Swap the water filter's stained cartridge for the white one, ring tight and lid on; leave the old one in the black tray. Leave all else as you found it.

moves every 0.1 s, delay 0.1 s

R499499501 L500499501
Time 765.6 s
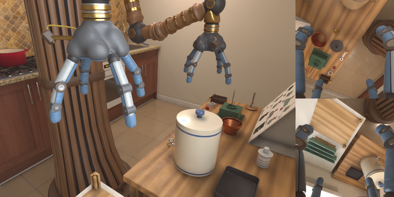C522 R476544360500600500577500564196t500390679i609500679m500609679r391500679e381429362 L565559468500600500423500436196t500610679i610500679m500390679r390500679e488521531

B502501500
B509503500
L500500501 B518505500
R503501500 B526507500
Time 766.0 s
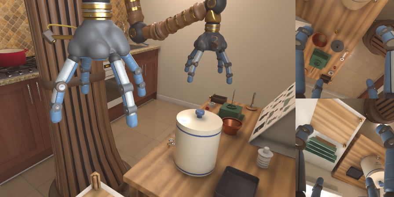C522 R477544359500600500577500564196t500390679i609500679m500609679r391500679e383429361 L567558467500600500423500436196t500610679i610500679m500390679r390500679e489521530

B531509500
B536510500
B538511500
B537511500
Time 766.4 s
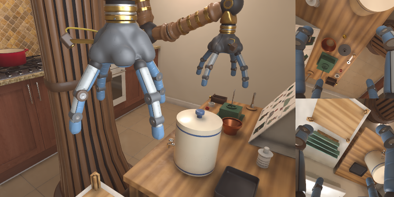C522 R493545348500600500577500564196t500390679i609500679m500609679r391500679e398429350 L583559456500600500423500436196t500610679i610500679m500390679r390500679e505521519

B534510499
B530509499
B524507500
B517505500
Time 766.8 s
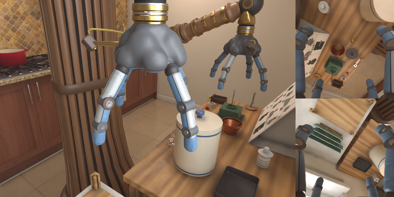C522 R504545341500600500577500564196t500390679i609500679m500609679r391500679e409429342 L594559449500600500423500436196t500610679i610500679m500390679r390500679e516521512

B508502500
R498498502
hold
hold
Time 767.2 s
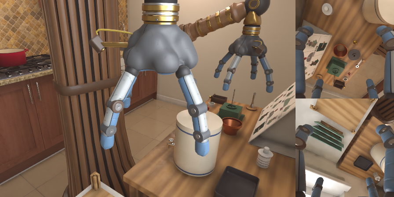C522 R506544340500600500577500564196t500390679i609500679m500609679r391500679e411428341 L596559448500600500423500436196t500610679i610500679m500390679r390500679e518521510

hold
hold
L502501500
hold
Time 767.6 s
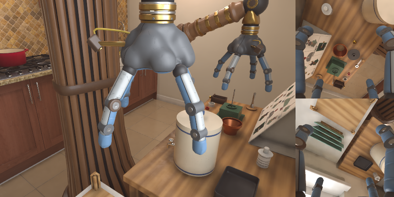C522 R506544340500600500577500564196t500390679i609500679m500609679r391500679e411429341 L595558448500600500423500436196t500610679i610500679m500390679r390500679e518521510

hold
hold
R502498508t500501500i499500500m500499500r501500500 L498498505497507502500t500499500i499500500m500501500r501500500
R507499515t500507500i494500500m500494500r506500500 L499499507495514504500t500493500i493500500m500507500r507500500
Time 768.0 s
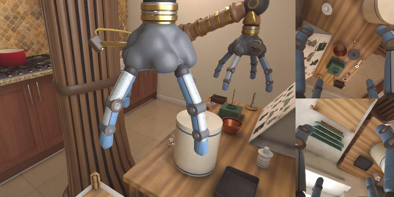C522 R506544340500600500577500564196t500390679i609500679m500609679r391500679e411429341 L595558448499600500422499437196t500610679i610500679m500390679r390500679e518521510

R512500523t500512500i488500500m500488500r512500500 L500500509493516505500t500488500i488500500m500512500r512500500
R514499527t500511500i489500500m500489500r511500500 L499500509493515505500t500489500i488500500m500512500r512500500
R512499522t500508500i489500500m500489500r511500500e516501502 L500499508495511503500t500491500i489500500m500511500r511500500e508500509
R508499515t500505500i489500500m500489500r511500500 L500499507497507502500t500494500i489500500m500511500r511500500e510499512
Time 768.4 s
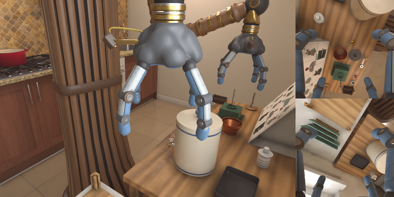C522 R511544349500600500577500564175t500403679i597500679m500597679r403500679e416430342 L595558451492599491410489457175t500598679i597500679m500403679r403500679e518521512

R505499512t500505500i489500500m500489500r511500500 L498500507497506502500t500495500i489500500m500511500r511500500e509499512
R504499512t500506500i489500500m500489500r511500500 L497500506497505502500t500495500i489500500m500511500r511500500e506500509
R504499512t500507500i489500500m500489500r511500500 L497499505497505501500t500493500i489500500m500511500r511500500e505500507
R505499513t500508500i489500500m500489500r511500500 L498499505497506501500t500492500i489500500m500511500r511500500e505499507
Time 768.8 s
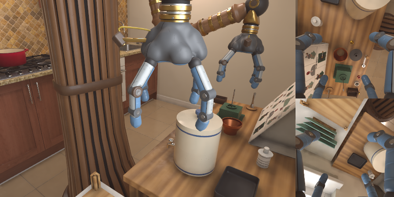C522 R515544355500600500577500564153t500411679i583500679m500583679r417500679e420430343 L594558453488599488407485467153t500589679i583500679m500417679r417500679e521521519

R507499515t500508500i489500500m500489500r511500500 L498499508498507500500t500491500i488500500m500512500r512500500e505499509
R509500518t500509500i489500500m500489500r511500500 L498499510499508499500t500491500i488500500m500512500r512500500e505500510
R510500520t500509500i489500500m500489500r511500500 L498499511499508499500t500491500i488500500m500512500r512500500e504500510
R510499522t500509500i488500500m500488500r512500500 L497499511498509499500t500491500i488500500m500512500r512500500e503500511
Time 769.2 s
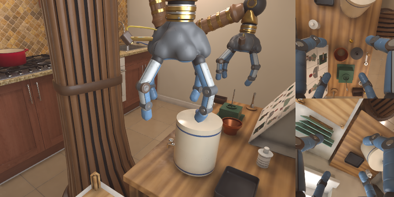C522 R518545361500600500577500564132t500420679i572500679m500572679r428500679e424430343 L594558456488598487404485477131t500580679i571500679m500429679r429500679e521522522

R511498523t500509500i488500500m500488500r512500500 L496499512498511499500t500491500i488500500m500512500r512500500e502500512
R512499524t500509500i488500500m500488500r512500500 L496498513498511498500t500490500i488500500m500512500r512500500e502500512
R512499524t500511500i487500500m500487500r513500500 L497498513498511498500t500488500i488500500m500512500r512500500e502500512
R512499525t500512500i487500500m500487500r513500500 L496499513499512499500t500488500i488500500m500512500r512500500e502499512
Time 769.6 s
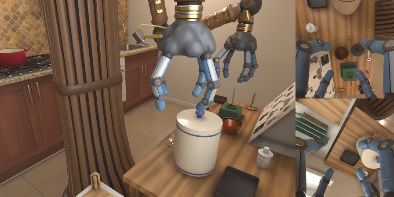C522 R525544372500600500577500564104t500433679i556500679m500556679r444500679e433432346 L593558462488598486401487496102t500566679i555500679m500445679r445500679e519522528

R512500526t500512500i487500500m500487500r513500500 L496499514499512498500t500488500i487500500m500513500r513500500e502499513
R514500528t500513500i487500500m500487500r513500500 L496499514498513498500t500487500i494500500m500506500r506500500e501500514
R515499530t500513499i488500499m500488499r512500499 L495499515498514498500t500487500i494500500m500506500r506500500e501500514
R515499531t500513499i494500499m500494499r506500499 L495498515498515498500t500487500e501499514
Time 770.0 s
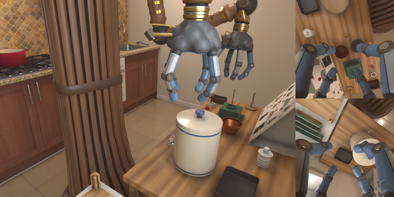C522 R531544383500600500577500564077t500447679i543500679m500543679r457500679e439433348 L591558467488598486401490514078t500552679i545500679m500455679r455500679e518523532

R516499532t500513500i495500500m500495500r505500500 L496498514498515498500t500493498i487500496m500513496r513500496e502499514
R517499533t500511500 L496499513499515498500t500498500i499500500m500501500r501500500e502499513
R516500533t500505498i487500496m500487496r513500496 L496499512499515497500t500499500i501500500m500499500r499500500e502498513
R515501532t500501500i499500500m500499500r501500500 L495499511500516496500e503498514
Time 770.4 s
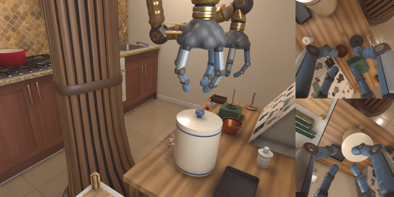C522 R540544399500600500577500564053t500463678i535500679m500535679r465500679e453436354 L591557473489598485409496540064t500543679i539500678m500460678r461500678e515523538

R514502530t500504499i494500498m500494498r506500498 L495499510503515496500
R511505523t500512496i487500494m500487494r513500494 L495499507503513496500t500499500
R507508515t500502501i504500501m500504501r496500501 L497499505502511496500e510496517
R504509512 L497499504503510497500e525489536
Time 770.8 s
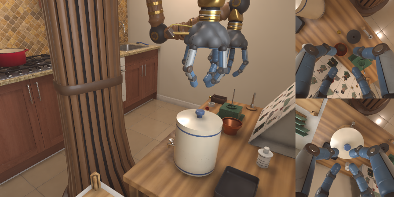C522 R545546408499600500577501564037t500469676i525500675m500525675r475500675e460438359 L590557476493599490418500557064t500542679i542500679m500458679r458500679e515522541

R503510510t500494503 L496499504503511497500e534483544
R502513508 L496499505503514496500e533482539
R501513505 L496499505504515496500e532481531
R499510501 L497498503504516497500e533480526
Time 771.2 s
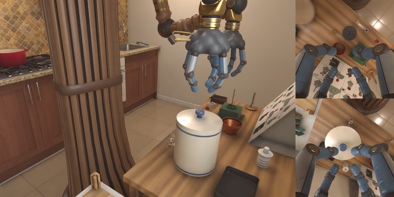C522 R547552412499600500577500564052t500464679i536500679m500536679r464500679e464442362 L589557479498600497430501572064t500542679i542500679m500458679r458500679e527516558

R498506499 L498498501502511498500e524485516
hold
L497499500500501500500
hold
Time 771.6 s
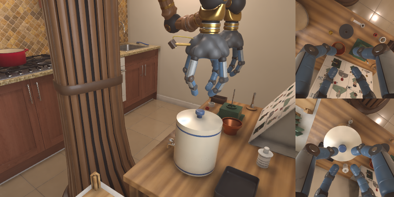C522 R548554412500600500577500564052t500464679i536500679m500536679r464500679e464444363 L589557479500600500440500580064t500542679i542500679m500458679r458500679e536510566

hold
hold
R498499501
R497498501 L498498501
